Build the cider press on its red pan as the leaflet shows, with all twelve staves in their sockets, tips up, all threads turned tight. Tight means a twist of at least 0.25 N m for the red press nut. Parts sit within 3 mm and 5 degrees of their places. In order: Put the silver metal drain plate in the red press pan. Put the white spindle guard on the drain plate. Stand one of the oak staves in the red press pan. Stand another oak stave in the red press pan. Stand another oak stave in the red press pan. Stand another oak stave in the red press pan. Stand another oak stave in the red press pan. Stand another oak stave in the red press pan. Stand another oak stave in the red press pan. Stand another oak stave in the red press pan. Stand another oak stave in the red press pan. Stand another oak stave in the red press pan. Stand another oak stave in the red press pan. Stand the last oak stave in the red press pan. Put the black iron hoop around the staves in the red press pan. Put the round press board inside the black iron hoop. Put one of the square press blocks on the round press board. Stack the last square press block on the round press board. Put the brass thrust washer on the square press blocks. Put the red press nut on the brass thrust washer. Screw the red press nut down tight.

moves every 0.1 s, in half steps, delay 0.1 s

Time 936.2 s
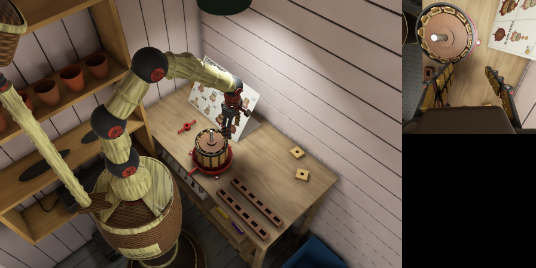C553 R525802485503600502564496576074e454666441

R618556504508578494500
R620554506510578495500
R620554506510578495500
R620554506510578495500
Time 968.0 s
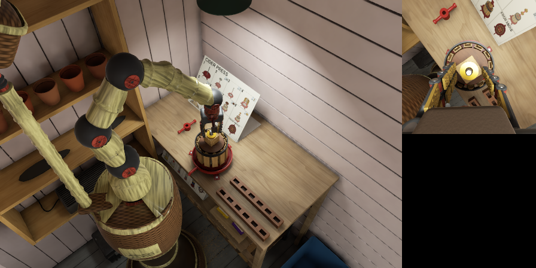C553 R498799483497598520599499515059e435660429

R491422510499506502500
R482454524497514503500
R469504545492524504500
R460544561490532505500
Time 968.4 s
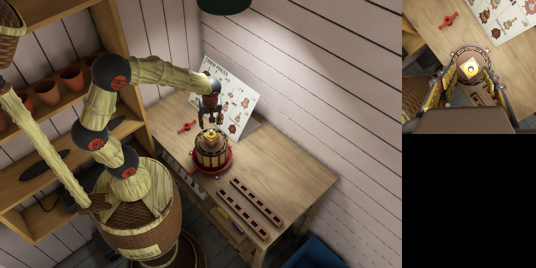C553 R496785485498598520599500510059e428656425

R447572574489538507500
R443582581492544506500
R438586583491546503500
R438586583491548503500
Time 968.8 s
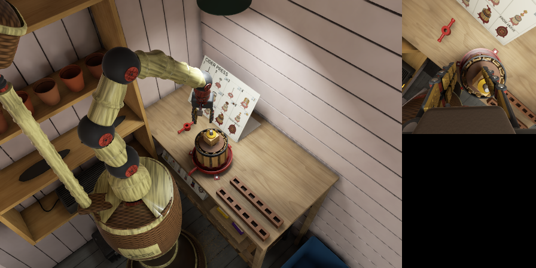C553 R487798500498599513599504485059e434660436

R436586585492548504500
R438588585493548502500
R438588585491548501500
R440588584492546500500
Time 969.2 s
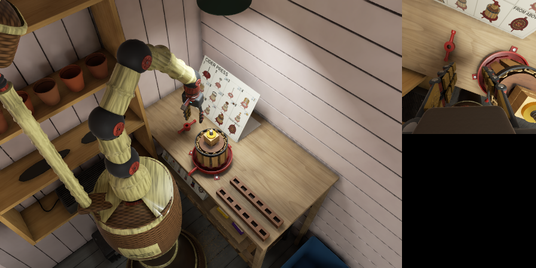C553 R476816518499600506588504453059e439668456

R445590575494542500500
R454592561496536499500
R470580535500522500500
R487564515502510501500
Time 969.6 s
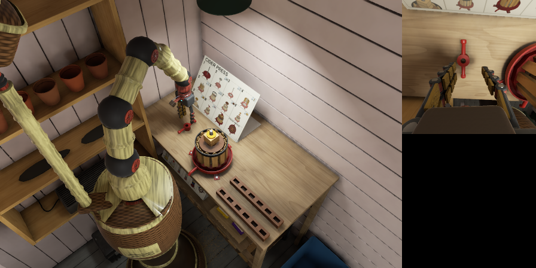C553 R465835534500600499570499429059e440682477

R498538499
R499522496
hold
hold
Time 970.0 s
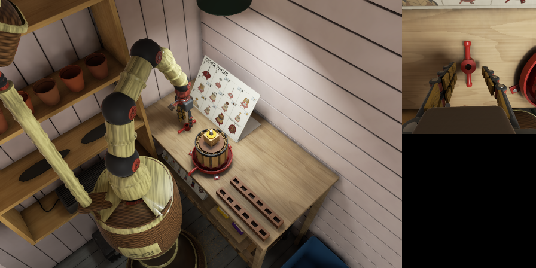C553 R464845536500600499567500426059e441688483

hold
hold
hold
R498516499
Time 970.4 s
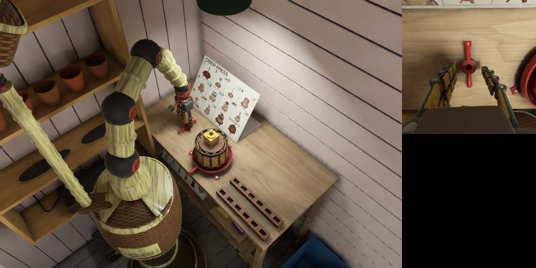C553 R464845536500600500567500426059e441689483

R498532499500500500460
R496544499500500500460
R496540499501500498460
R497526497
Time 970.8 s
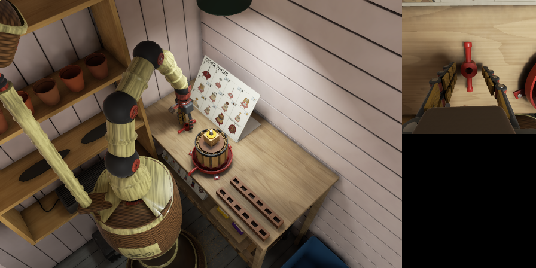C553 R464851537500600500567500426059e443693486

R499506497502500501460
R499494497502500501460
R499494496500500500460
R499496497500500500490
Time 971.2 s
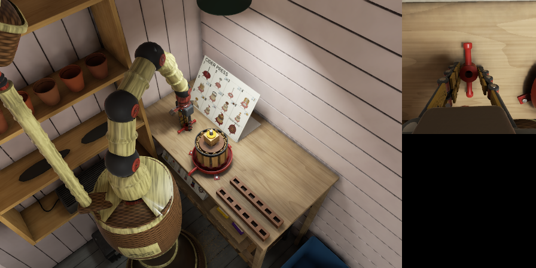C553 R464855537500600500567500426039e443695487

R498496499500500500490
R498496499500500500490
hold
hold
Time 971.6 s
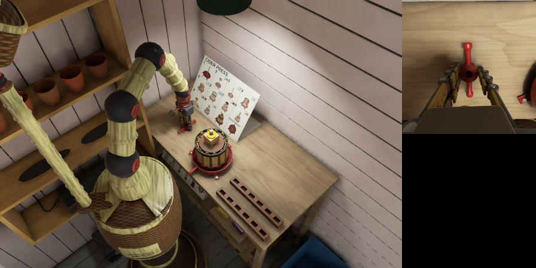C553 R464855537500600500567500426038e443695488

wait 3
R499478497
R499456496501498498500
R506420489501494498500
R512394476500488500500
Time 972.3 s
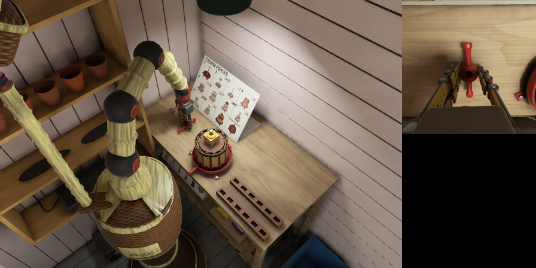C553 R464850537500600500568500426038e442693486

R526378458500478500500
R538380439499470502500
R551390424499460502500
R557400417497454501500
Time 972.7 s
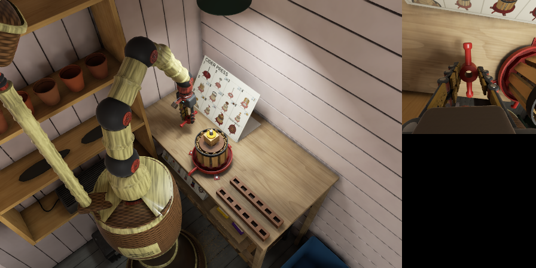C553 R469827527500600501579501439038e440677471

R559406412498452499500
R559406412498452499500
R558406409498452499500
R559404412498450499500
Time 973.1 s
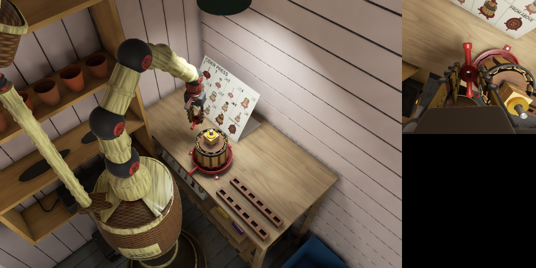C553 R481809510500600501595501468038e439666452

R559404412498452499500
R557410413498452499500
R549428423498458499500
R541452435498466499500
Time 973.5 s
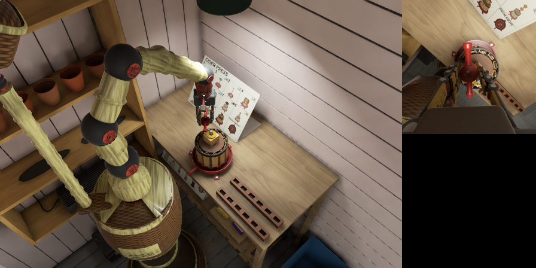C553 R493791492499600501600501501038e434658436

R528490456498476499500
R517520474498486499500
R506530487
R502518494499498497500
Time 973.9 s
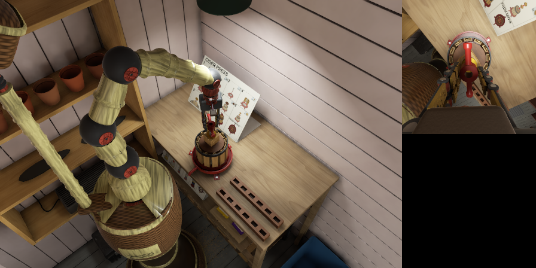C553 R498791484499600500599501515038e434657432

R497504497
hold
hold
hold
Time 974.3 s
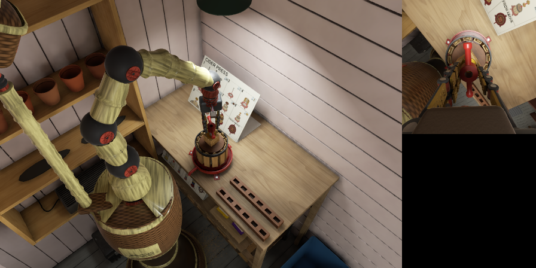C553 R498793484500600500599500516038e435658433

hold
hold
R497504495
R496512492
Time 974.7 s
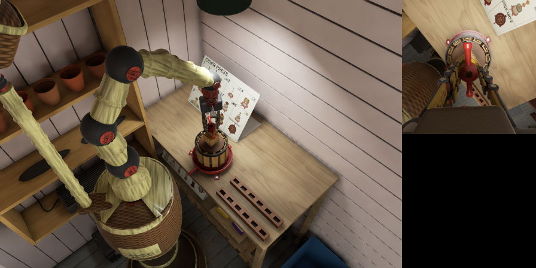C553 R498793484500600500599500516038e435658433

R496518492
R499514497
R499508497
R499500497500504500500
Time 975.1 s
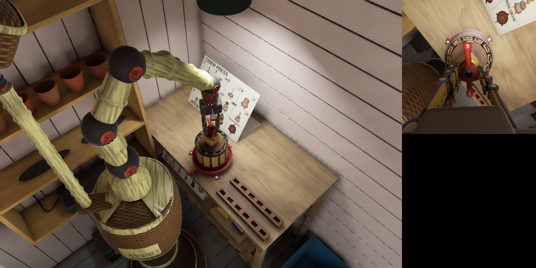C553 R498797484500600500599500516038e437659434

R501498498500522500500
R501498498500548500500
R501498498500580500500
R501498498500606500500
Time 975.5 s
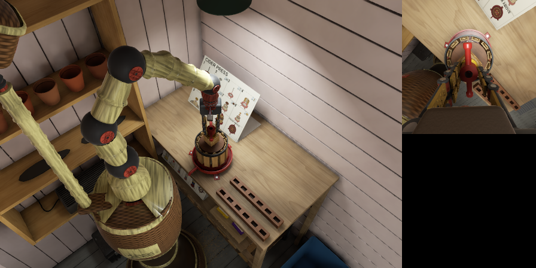C553 R498797484500600500600500494038e437659435

R501498498501618498500
R501498496499620497500
R501498496499620497500
R501498496499620497500
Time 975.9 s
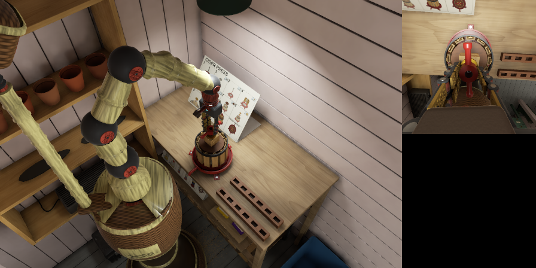C553 R498797483500600500564500423038e437659435

R501498496499620497500
R501498496498620499500
R501498496498620499500
R501498496498620499500
